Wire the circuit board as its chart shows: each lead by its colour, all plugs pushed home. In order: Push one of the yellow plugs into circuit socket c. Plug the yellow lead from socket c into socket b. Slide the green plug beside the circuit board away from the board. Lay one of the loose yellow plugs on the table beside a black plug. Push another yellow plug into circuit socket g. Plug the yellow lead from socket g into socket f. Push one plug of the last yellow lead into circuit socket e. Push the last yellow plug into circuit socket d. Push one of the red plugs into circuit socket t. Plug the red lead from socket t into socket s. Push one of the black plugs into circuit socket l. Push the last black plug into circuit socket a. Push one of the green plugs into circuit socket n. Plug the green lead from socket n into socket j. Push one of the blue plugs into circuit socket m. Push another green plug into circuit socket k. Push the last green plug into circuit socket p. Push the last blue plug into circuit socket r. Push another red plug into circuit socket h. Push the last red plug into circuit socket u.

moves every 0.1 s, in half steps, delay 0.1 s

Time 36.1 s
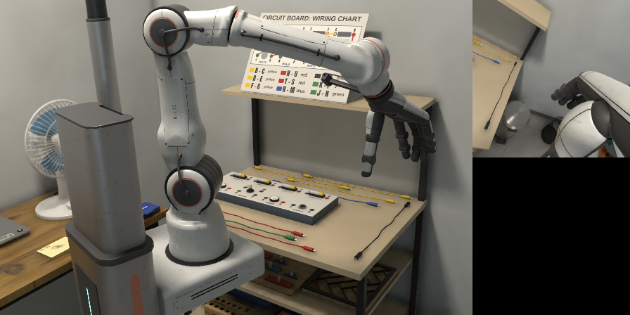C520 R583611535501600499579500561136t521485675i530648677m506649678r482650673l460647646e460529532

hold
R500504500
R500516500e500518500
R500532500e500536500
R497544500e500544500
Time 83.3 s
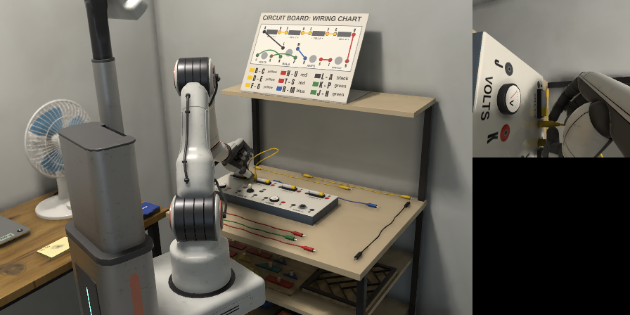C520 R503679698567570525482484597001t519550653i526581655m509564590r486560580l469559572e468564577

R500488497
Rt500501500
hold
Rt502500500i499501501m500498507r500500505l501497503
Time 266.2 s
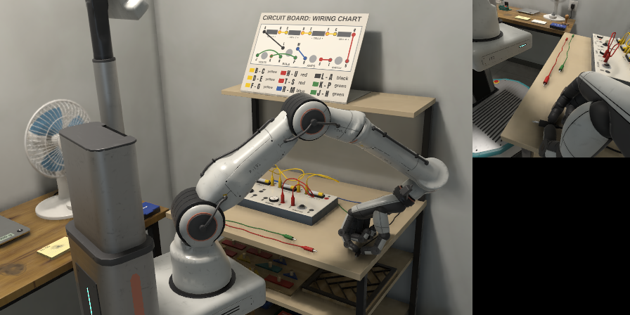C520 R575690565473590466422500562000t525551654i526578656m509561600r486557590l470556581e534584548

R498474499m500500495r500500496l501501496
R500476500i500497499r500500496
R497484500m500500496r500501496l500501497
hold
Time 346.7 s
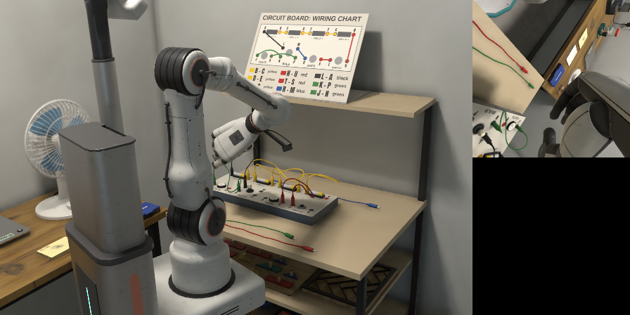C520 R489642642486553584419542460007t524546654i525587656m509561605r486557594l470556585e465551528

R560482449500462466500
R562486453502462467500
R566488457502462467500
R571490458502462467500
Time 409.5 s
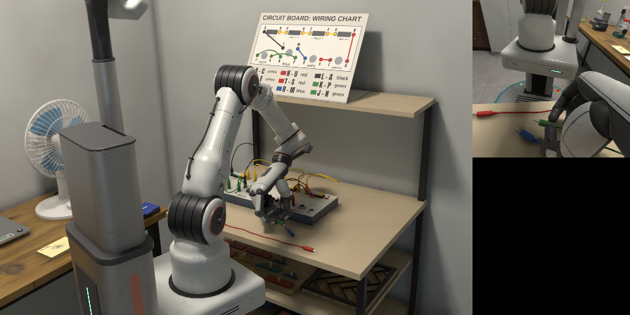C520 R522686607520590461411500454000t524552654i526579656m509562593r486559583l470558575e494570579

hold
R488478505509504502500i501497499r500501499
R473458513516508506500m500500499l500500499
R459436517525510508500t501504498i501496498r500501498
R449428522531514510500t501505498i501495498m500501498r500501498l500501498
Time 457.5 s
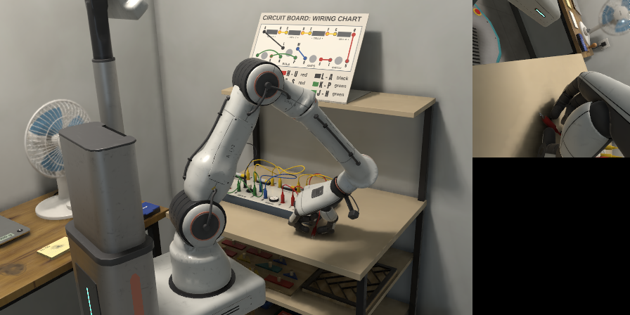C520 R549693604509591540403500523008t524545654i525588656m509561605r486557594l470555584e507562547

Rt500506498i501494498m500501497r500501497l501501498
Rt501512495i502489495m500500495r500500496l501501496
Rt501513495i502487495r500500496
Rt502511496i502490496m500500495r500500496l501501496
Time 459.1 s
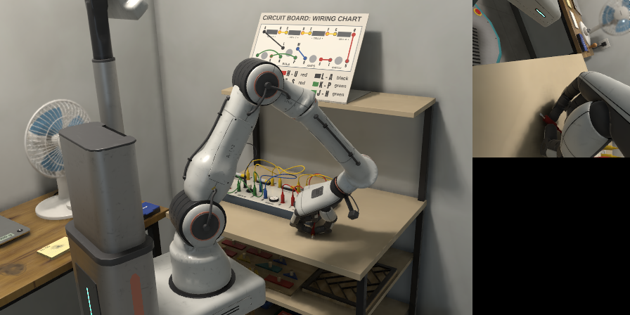C520 R549693603509591540402500522000t524553654i526580655m509564589r486561580l469560572e507562547

R514498480497466497500i501494498
R518498479495456496500t501508497i501492497
R518500479493454496500t502510496i502491496m500499501
R518500479493454496500t502512495i502489495
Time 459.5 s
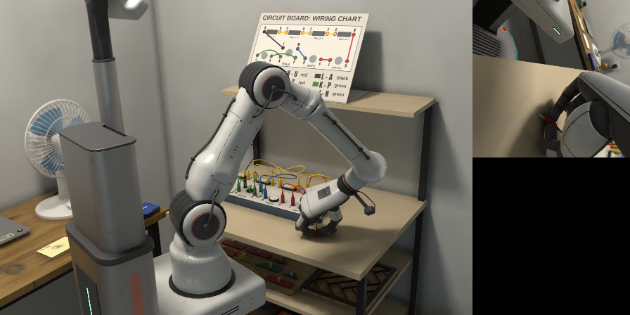C520 R552693599500592539400503492000t524553654i526580656m509564588r486561579l469560572e512566550

R520500480493456496500t502513494i502488494
R521500481493456496500t502514493i502487493
R520500483493456496500
R521500484493456496500
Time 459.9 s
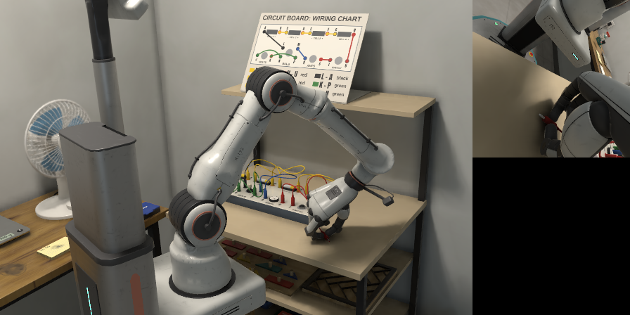C520 R556693595490594533409504460000t524554654i526580656m509564589r486561579l469560572e515569555

R523500485493456496500
R523500485493454496500
R525500487493454496500
R526500488493456496500
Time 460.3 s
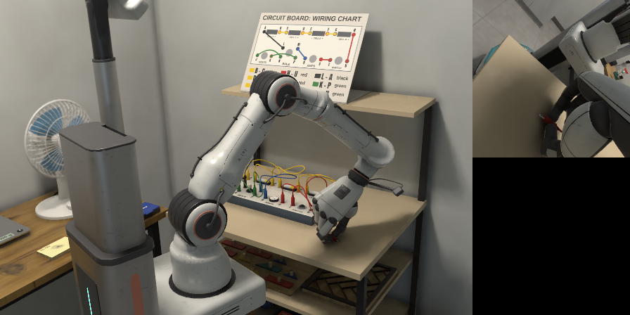C520 R561693591482595524427504431000t524554654i526580656m509564589r486561579l469560572e518573560

R526500488494456495500
R526498491494454495500
R528498492494454495500
R528500492494456495500
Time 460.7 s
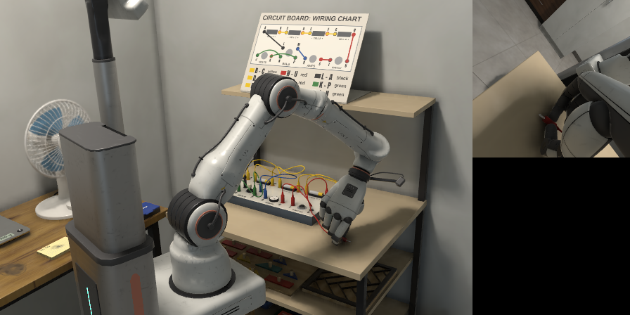C520 R567693588479597514454503411000t524554654i526580656m509564589r486561579l469560572e518575564

R526500491494460495500
R515500495495474496500
hold
Rt502512494i502489494
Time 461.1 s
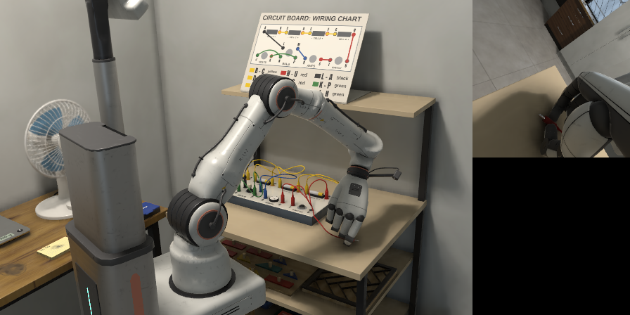C520 R571693587478597507473501404000t524554654i526580656m509564589r486561579l469560572e517575566

Rt502508497i502493497m500501499
Rt502506498i501495498
hold
Rt501505498i500496498
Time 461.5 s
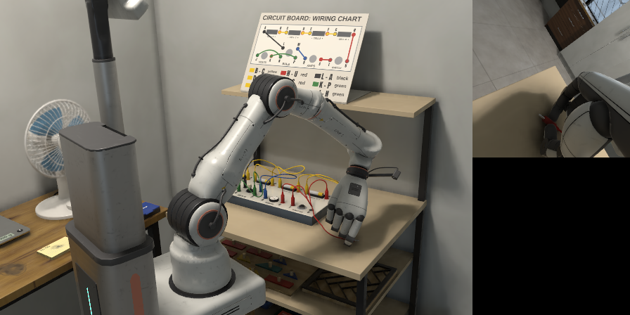C520 R571693587479597507472501404000t524553655i526580656m509565588r486561579l469560572e517575566

Rt500502499i500498499
Rt500500499i501500500
Rt500499500i501501500
Rt500499500i500502500
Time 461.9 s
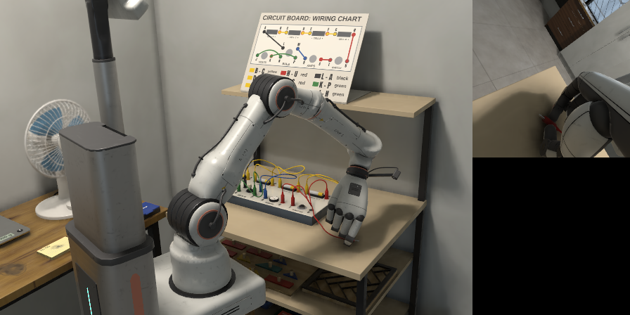C520 R571693587479597507472501404000t524551655i527581656m509565588r486561579l469560572e517575566

Rt500498500i499503500
Rt500495500i499506500m500499503r500499502l500499502
Rt500494500i499507501m500498509
R501498498t501496500i499506501m500497510r500497509l500498506
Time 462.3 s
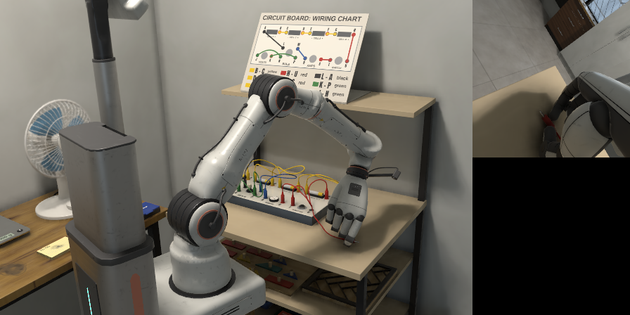C520 R571693587479597507472501404007t524547655i526586656m509563592r486560581l468559573e517575566

Ri499504501m500498511r500498506l501497508
Rm499500508l501498505
Rt500501500r500500503l501500502
R498498499i499501501m500501503l501500502
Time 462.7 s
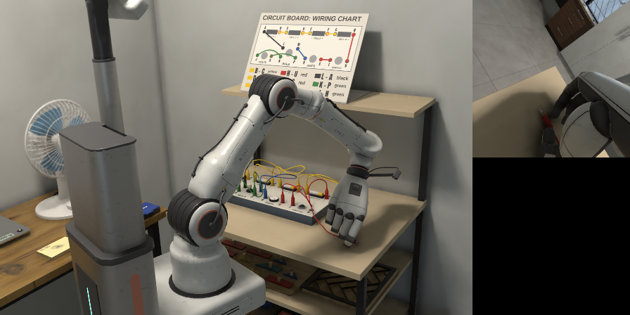C520 R571693587479597507472501404009t525545655i525590656m509562604r486558588l469557580e517575566

R498486499i499500501r500500503
R496474499498500499500r500500503l500500502
R489474504493506486500i500498500r500500503l500500502
R482482508488512474500i501497499r500500503
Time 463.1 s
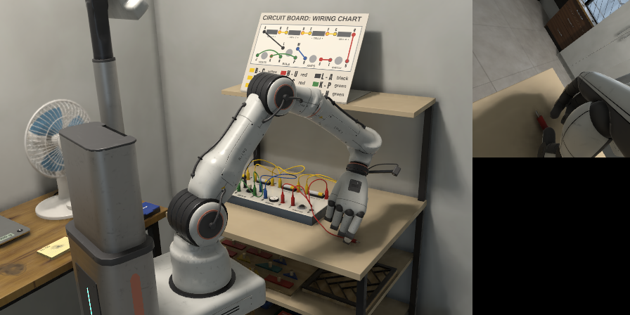C520 R570689587485599504469500405008t525546655i525589658m509562605r486558592l469556583e514573565

R478486510486514467500r500499502
R479486509485514466500l501499501
R479488509483514467500
R478492510485514469500
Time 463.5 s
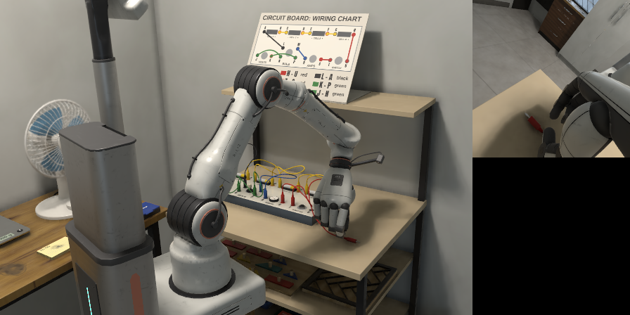C520 R567687589508600494460498408008t525546655i525588657m509562605r486557594l470556584e506569567

R479494509485514469500
R479494509486514467500
R479498509486514470500
R481498510488514471500
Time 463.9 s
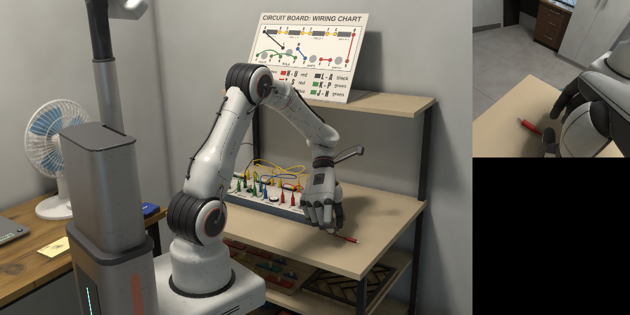C520 R564686591533592480449500414007t525546655i525588657m509562605r486557594l470555584e501568571

R488500505492508482500
hold
hold
hold
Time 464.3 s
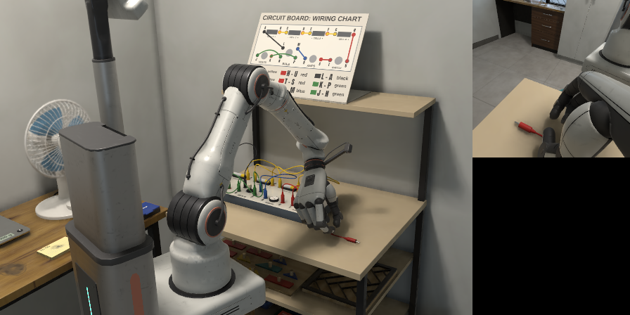C520 R563686591538590477447500415007t525546655i525588657m509562605r486557594l470555584e500569573

R522504490500508500500
R543512481500514500500
R547522479502516501500
R537526484501514498500
